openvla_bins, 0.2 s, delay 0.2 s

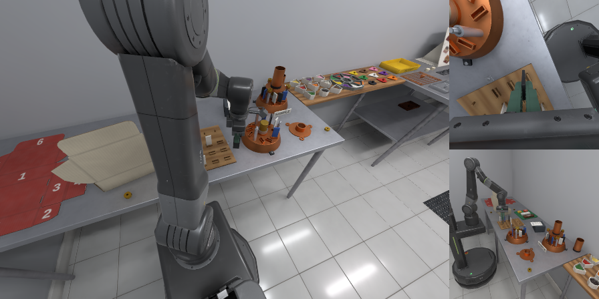R 51 -44 692, -1 65 76, -4 76 -65, 5. Base. Head -26 49. Camera 636, 0 -65 -76

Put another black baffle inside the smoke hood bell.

165 108 135 129 150 154 14 128 128 128 128 128
